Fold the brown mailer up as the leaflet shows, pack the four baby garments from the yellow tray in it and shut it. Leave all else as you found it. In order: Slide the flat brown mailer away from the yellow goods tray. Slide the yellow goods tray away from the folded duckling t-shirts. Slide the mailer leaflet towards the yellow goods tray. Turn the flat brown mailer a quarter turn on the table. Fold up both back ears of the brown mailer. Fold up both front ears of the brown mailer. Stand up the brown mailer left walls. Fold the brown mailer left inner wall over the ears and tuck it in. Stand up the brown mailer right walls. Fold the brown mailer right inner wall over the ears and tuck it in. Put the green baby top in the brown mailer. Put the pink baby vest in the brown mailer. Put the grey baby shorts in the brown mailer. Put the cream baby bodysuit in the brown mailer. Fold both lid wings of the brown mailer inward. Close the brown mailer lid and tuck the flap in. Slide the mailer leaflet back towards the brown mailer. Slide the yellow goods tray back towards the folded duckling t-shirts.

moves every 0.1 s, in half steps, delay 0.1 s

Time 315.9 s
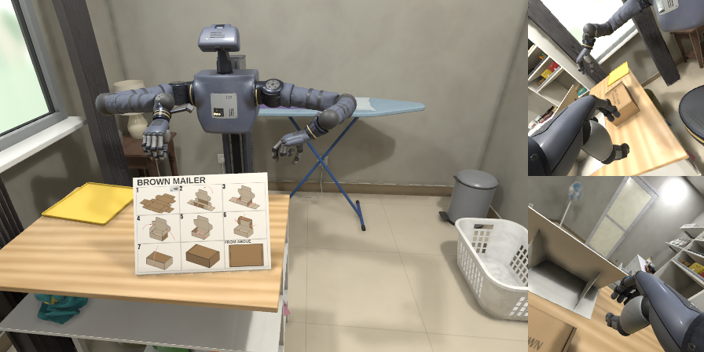C528 R407620521500595469492469405027t515526624i520567625m504568625r487568621l473569609e335591599 L521635535474597502596526495051t515486624i523421625m506420625r490459566l478461560e590603600

R420520561512508498500
R420524561512508500500
R421526559512506500500
R423530559510506500500
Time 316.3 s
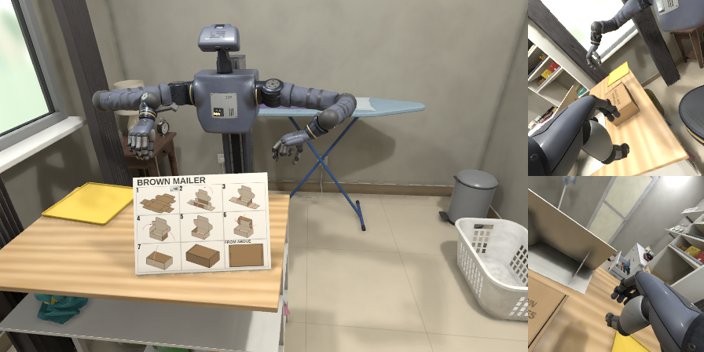C528 R389625535499597477486477404027t515526624i520567625m504568625r487568621l473569609e325593619 L521635535474597502596526495051t515486624i523421625m506420625r490459566l478461560e590602600

R423536559510506500500
R425540558510506498500
R427542556508504499500
R427544556508504501500
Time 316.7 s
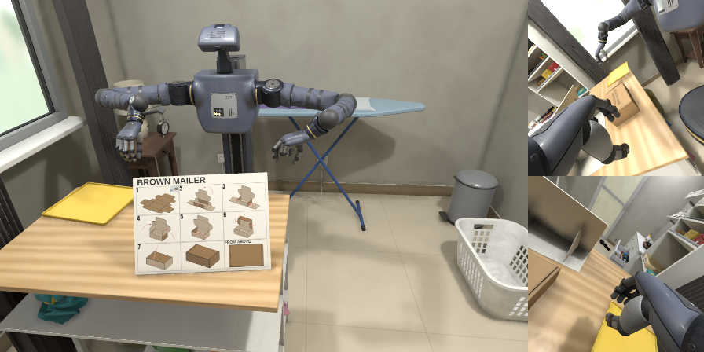C528 R372633548500599484482484403027t515526624i520567625m504568625r487568621l473569609e320595641 L521635535474597502596526495051t515486624i523421625m506420625r490459566l478461560e590602600

R427546556510506500500
R427546556510506498500
R427546556508506499500
R427546556508506499500e515496583
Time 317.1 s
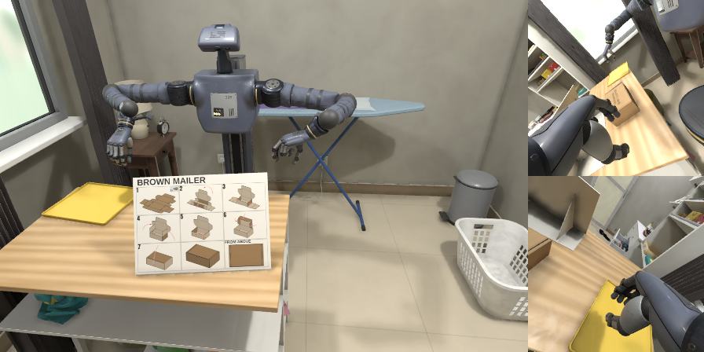C528 R358642559500599490479490403027t515526624i520567625m504568625r487568621l473569609e321595657 L521635535474597502596526495051t515486624i523421625m506420625r490459566l478461560e590602600

R427544556508504501500e518496576
R427544556508504501500e521494569
R429550556508506499500
R432556553508506499500
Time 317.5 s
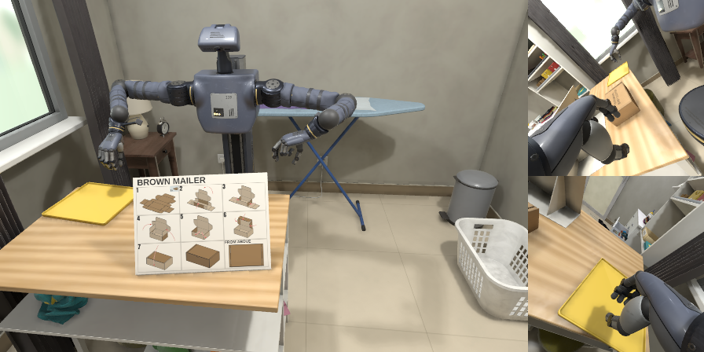C528 R342652572500600496475496403027t515526624i520567625m504568625r487568621l473569609e325594674 L521635535474597502596526495051t515486624i523421625m506420625r490459566l478461560e590602600

R444566541506504499500
R466584525
R484574513502500502500
R495536505
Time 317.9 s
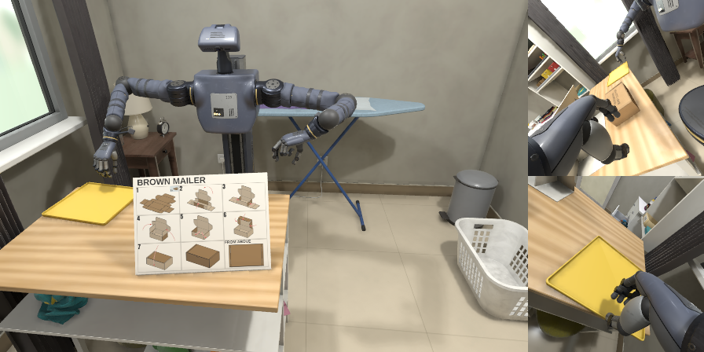C528 R330667581501600500472500404027t515526624i520567625m504568625r487568621l473569609e327591679 L521635536474597502596526495051t515486624i523421625m506420625r490459566l478461560e590602600

hold
hold
hold
hold
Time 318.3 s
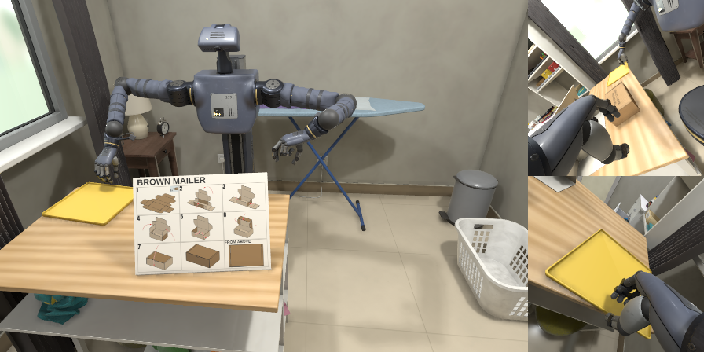C528 R330672581500600500472500404027t515526624i520567625m504568625r487568621l473569609e326592678 L521635535474597502596526495051t515486624i523421625m506420625r490459566l478461560e590602600

R500522500
R500542500
R500546500
R500538500
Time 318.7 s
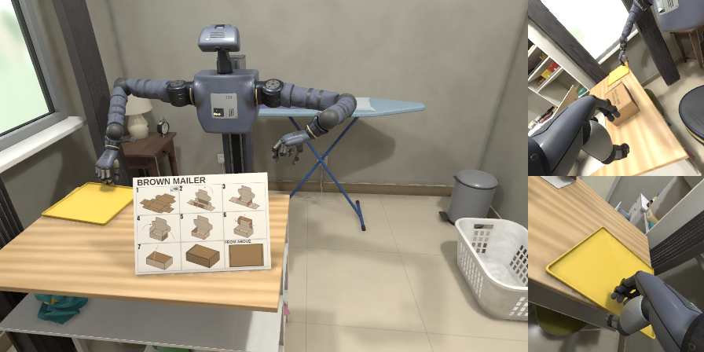C528 R329678581500600500472500404027t515526624i520567625m504568625r487568621l473569609e325593675 L521635535474597502596526495051t515486624i523421625m506420625r490459566l478461560e590602600

R500522502
hold
Ri501501501
R500508502
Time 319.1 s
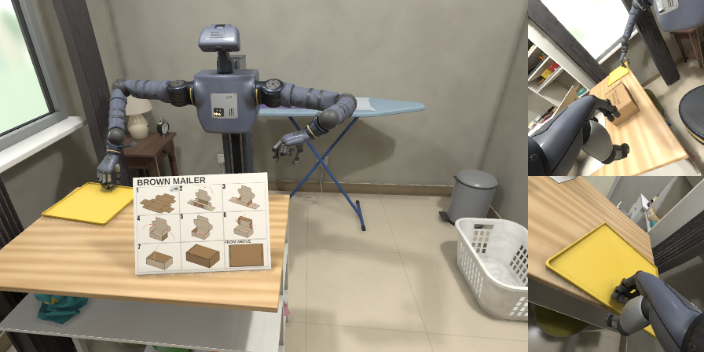C528 R330681581500600499472499404026t515526624i520567625m504568625r487568621l473569609e325593674 L521635536474597502596526495051t515486624i523421625m506420625r490459566l478461560e590602600

Rt500503500i501497500m500497500r500497501l500496501
Rt500504500i500496500m500496500r500496501l500495501
Ri500496500m500496500r500496500l500495500
Rt500503500i500495500m500496500r500494500l500494500
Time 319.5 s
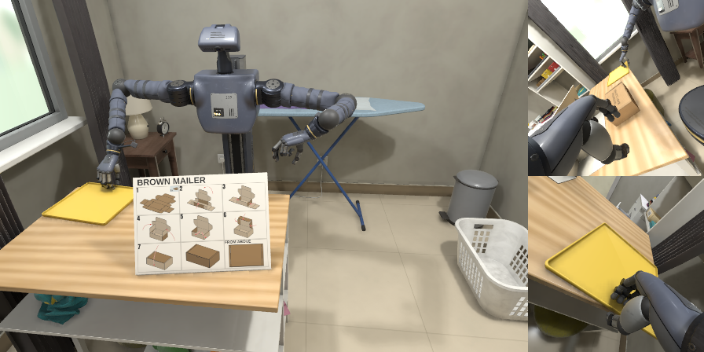C528 R329681581500600499472499404021t515529624i521565625m504565625r487565622l473565610e325593674 L521635535474597502596526495051t515486624i523421625m506420625r490459566l478461560e590602600

Rt500503500i500495500m500496500r500494500l500494500
Ri500494500m500496501r500495500l500495500
Rt500503500i500494499m500496500r500494500l500494500
Rt500503500i500493499m500495500r500494500l500494500
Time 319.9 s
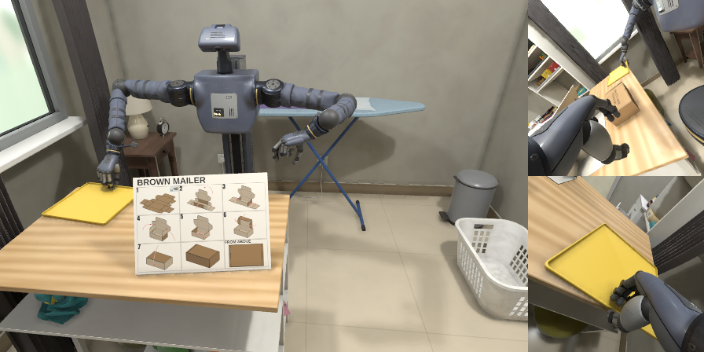C528 R330680581500600499472499404014t515532624i521563626m504560626r487558622l473559609e325593674 L521635535474597502596526495051t515486624i523421625m506420625r490459566l478461560e590602600

Rt500503501i500493500m500494500r500494500l500495500
Rt500504500m500495500
Rt500499500i500493499m500495500
Rt501506498m500499499r500497500l500498500
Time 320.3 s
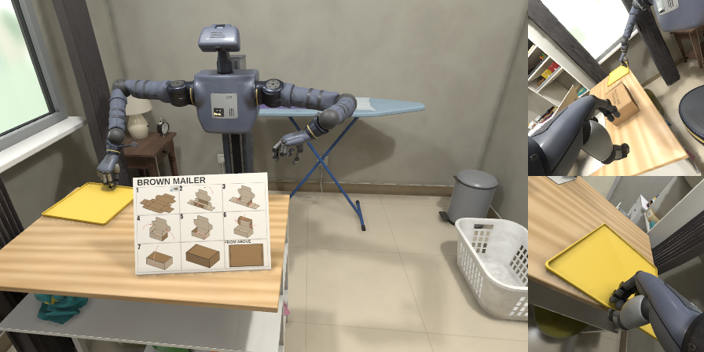C528 R330680581500600499472499404008t515534625i521559627m504554626r487552622l472553609e325593674 L521635536474597502596526495051t515486624i523421625m506420625r490459566l478461560e590602600

Rt502518494i499489496m500497498
Rt503529488i499485493m500494496
Rt504531485i499485493m501493496r501494497
Rt504530486r502492496l500499500
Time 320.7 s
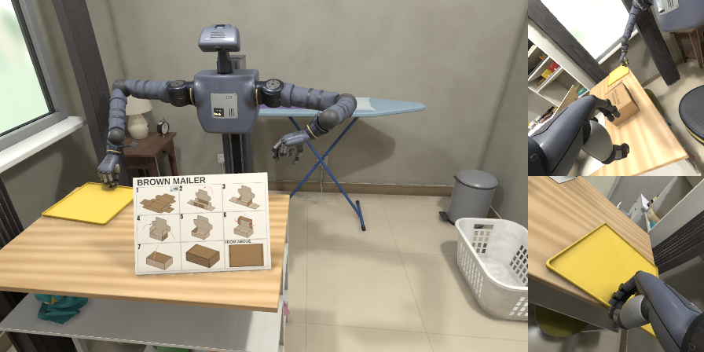C528 R330681581500600499473499404000t515538624i520551624m504552624r487552623l473551609e325593674 L521635536474597502596526495051t515486624i523421625m506420625r490459566l478461560e590602600

R498506500m501492496
R489506494502498500500
R477506486502494500500i500487494m500493497r501493497
R465506476502490500500
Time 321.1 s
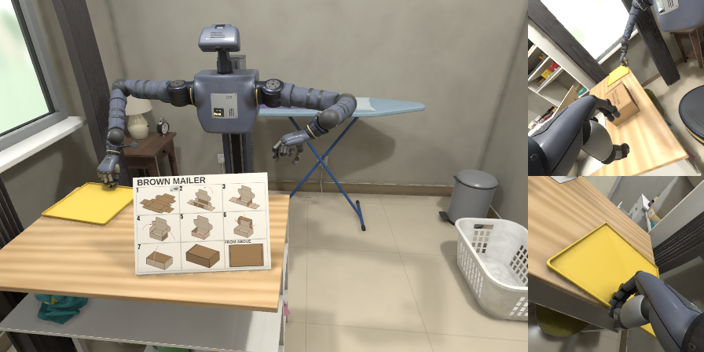C528 R329681581500600500474500404000t515538624i520551624m505551624r488551622l473551610e325593674 L521635536474597502596526495051t515486624i523421625m506420625r490459566l478461560e590602600

R459506467500486500500
R453508456500482500500
R450508446500480500500
R449508434500480500500
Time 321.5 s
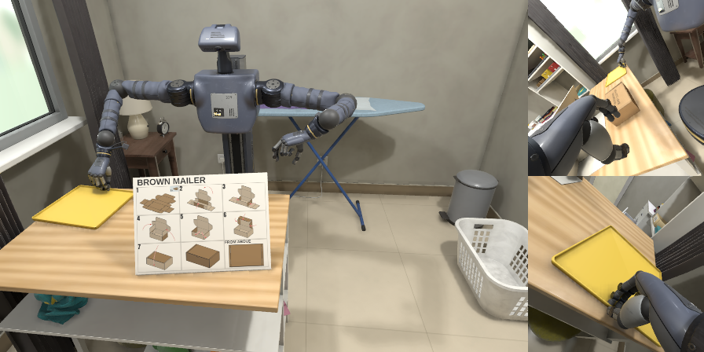C528 R321681574500600500484500401000t517537624i523551624m505550624r488548622l473551609e323593667 L521635536474596502596526495051t515486624i523421625m506420625r490459566l478461560e590602600

R451508423500480500500
R461508418502482500500
R469508418500486502500t501531485r500497499
R480508422500488502500e499518425
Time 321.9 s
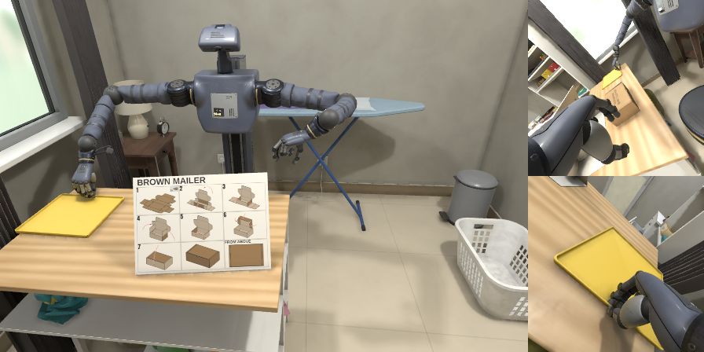C528 R311681556501600500499500400000t517537624i523551624m505550624r488548621l473551609e320599649 L521635536474597502596526495051t515486624i523421625m506420625r490459566l478461560e590602600

R487508431500492500500e501510429
R493508440500496500500m500495497r501498499e505512440
R497508452
R500508465500498500500
